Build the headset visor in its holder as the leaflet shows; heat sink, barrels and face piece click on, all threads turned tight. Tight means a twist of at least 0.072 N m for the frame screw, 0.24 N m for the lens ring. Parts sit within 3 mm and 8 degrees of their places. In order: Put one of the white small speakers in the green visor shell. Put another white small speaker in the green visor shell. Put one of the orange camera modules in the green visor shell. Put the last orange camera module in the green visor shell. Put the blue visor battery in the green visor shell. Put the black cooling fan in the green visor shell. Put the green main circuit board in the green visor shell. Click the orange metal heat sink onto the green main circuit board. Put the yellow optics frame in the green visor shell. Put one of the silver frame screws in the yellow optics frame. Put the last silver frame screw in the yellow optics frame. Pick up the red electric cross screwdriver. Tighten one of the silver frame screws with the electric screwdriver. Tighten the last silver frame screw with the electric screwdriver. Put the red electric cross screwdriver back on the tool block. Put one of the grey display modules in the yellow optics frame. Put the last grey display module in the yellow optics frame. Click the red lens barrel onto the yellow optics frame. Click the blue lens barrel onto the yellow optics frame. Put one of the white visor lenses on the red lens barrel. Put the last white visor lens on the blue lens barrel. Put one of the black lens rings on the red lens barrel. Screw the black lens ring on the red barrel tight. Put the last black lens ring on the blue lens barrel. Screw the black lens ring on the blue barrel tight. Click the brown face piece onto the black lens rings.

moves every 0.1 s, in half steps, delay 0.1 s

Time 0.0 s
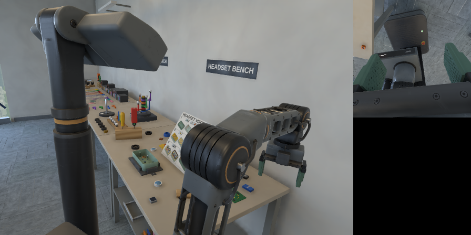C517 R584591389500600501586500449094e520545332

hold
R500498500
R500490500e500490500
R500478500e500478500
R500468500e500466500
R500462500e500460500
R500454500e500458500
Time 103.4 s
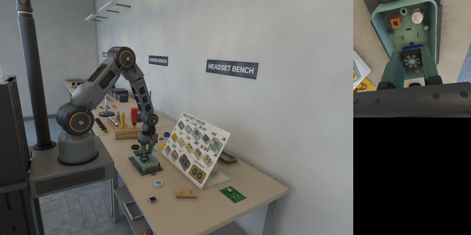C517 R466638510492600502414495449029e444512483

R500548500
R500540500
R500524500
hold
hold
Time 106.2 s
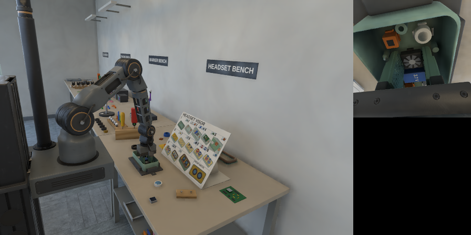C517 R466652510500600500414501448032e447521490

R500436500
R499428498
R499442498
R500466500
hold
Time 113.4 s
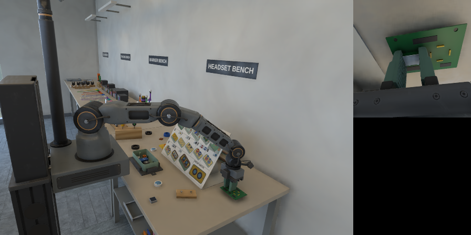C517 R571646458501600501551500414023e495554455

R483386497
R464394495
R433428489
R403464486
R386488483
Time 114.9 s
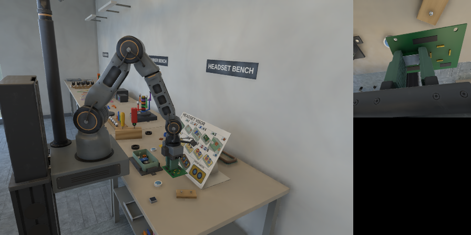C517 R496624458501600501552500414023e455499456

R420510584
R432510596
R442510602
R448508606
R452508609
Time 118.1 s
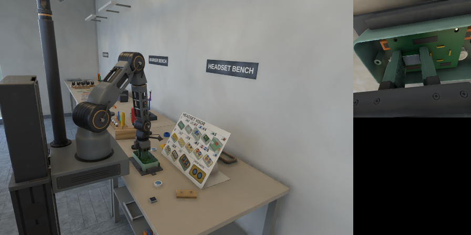C517 R460647518502600503553502415026e449514500

R499458498
R499454498
R500462500
R500478500
hold
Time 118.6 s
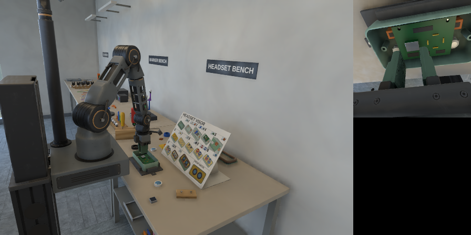C517 R460637518502600504553502415026e444506494

hold
hold
B505500500
B517500500
B531500500
B539500500
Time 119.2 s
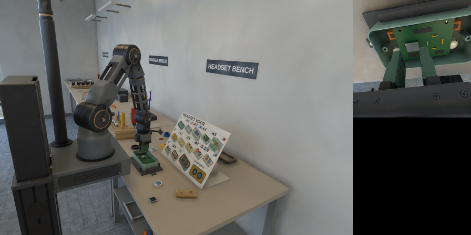C517 R464637521502600504553502415026e450506497

R503500501 B537500501
B525500501
hold
hold
hold
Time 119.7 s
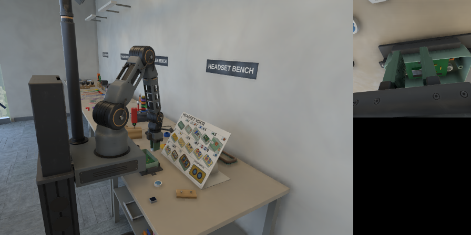C517 R476637528501600503553502415026e460506503

hold
hold
hold
hold
hold
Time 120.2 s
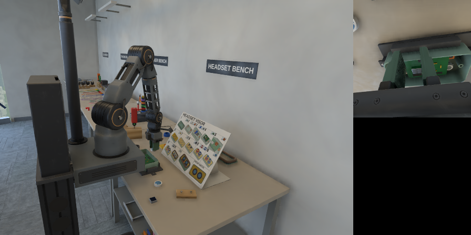C517 R475637528502600503553502415026e460506503

R501478511500498500512
R502458528500492500500
R504470565500482500500
R508494602498472501500
R510506621498468501500
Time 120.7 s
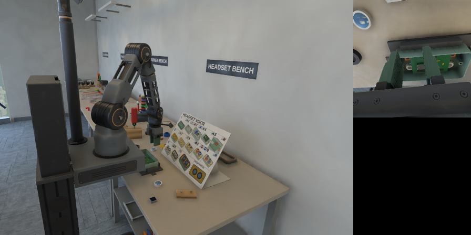C517 R476631535501600504559502419038e457504502

R509506622498468501500
R506504621500468500500
R509506622500468500500
R510506621500468500500
R509504622500468500500
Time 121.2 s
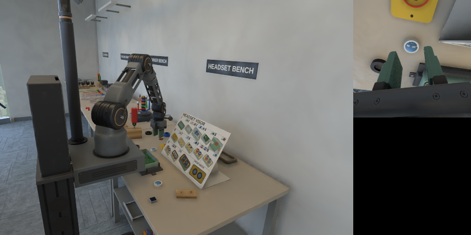C517 R478633572500600502582501443038e457521520

R508504620500468500500
R509508617500468500500
R509516608500472500500
R507526590500478500500
R504538551502486499500
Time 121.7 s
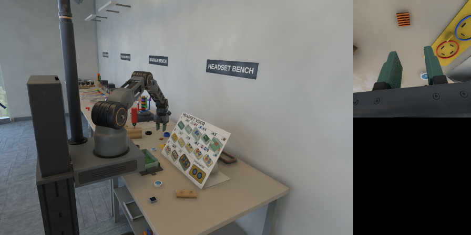C517 R480635603499600500595501469038e457547533

R503542516
R501526502
R502510499
hold
hold
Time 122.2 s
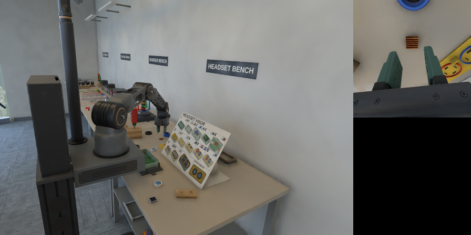C517 R480642607500600501596501473038e457553535

hold
R499516498500514500500
R496534497500526500500
R497542499500524500500
R500540500500514500500
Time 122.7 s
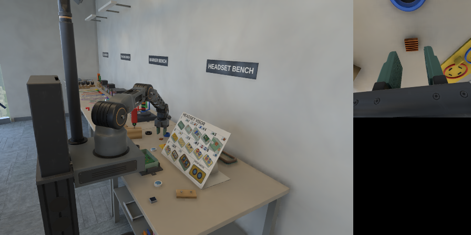C517 R480647607500600501592501461038e457557535

R499538498500506500500
R500530500
R500516500
hold
hold
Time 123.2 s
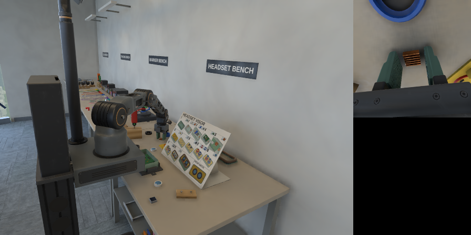C517 R480655607500600501590501457038e457563536

R500500500500500500462
hold
hold
hold
hold
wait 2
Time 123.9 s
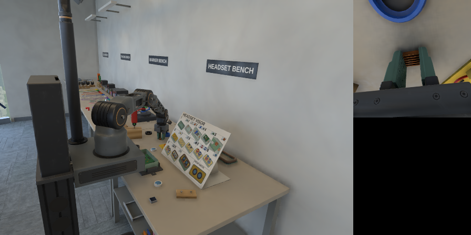C517 R480655607500600501590501457023e457563536

hold
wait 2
R500484500
R499468498
R500464500
R500470500
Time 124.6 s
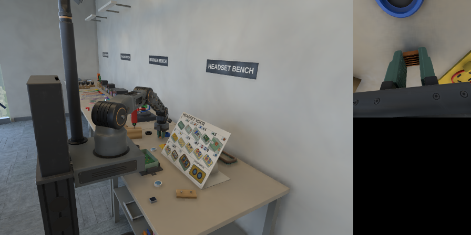C517 R480650607500600501590501457023e457560536

R500482500
hold
hold
hold
B496500500
B484500500
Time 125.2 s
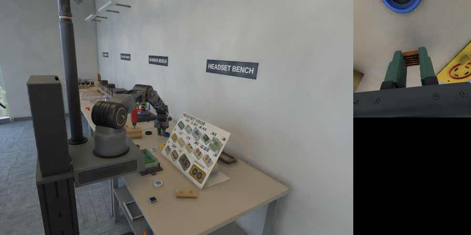C517 R480647607500600501590501457023e457556535

B468500500
B456500500
B450500500
B451500500
B459500500
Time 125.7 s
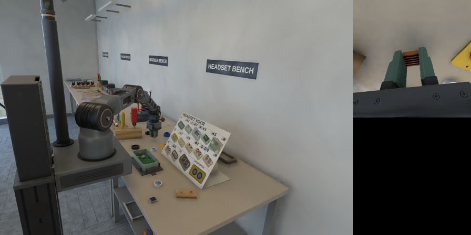C517 R462647596500600501590501457023e437556523

B473500500
hold
hold
hold
hold
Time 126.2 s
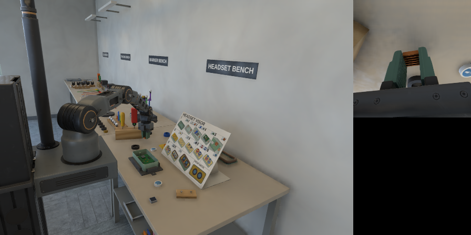C517 R454647591500600501590501457023e431556520

hold
hold
hold
R499496498
R502478490500496500500
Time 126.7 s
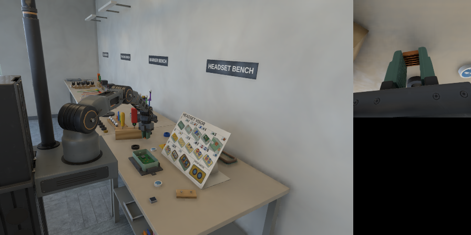C517 R454647591500600501590501457023e431556520

R504462476500492500500
R510462442503480501500
R514472407503468501500
R515474391501464502500
R514476389501462502500
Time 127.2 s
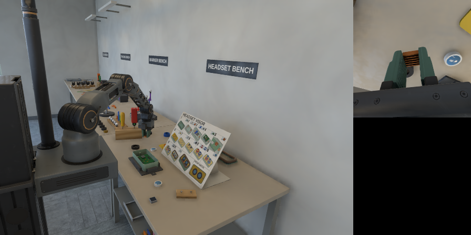C517 R456639576499600503597501475023e433533511

R514478389501462502500
R516478389502462504500
R517478390500462504500
R517478390499462503500
R515478391501462502500
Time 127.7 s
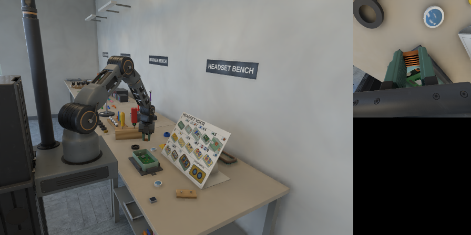C517 R461633546496600504599504511023e437515496

R516478389502462504500
R517482390500462504500
R515492396499464503500
R511516415501470502500
R509540438501478502500
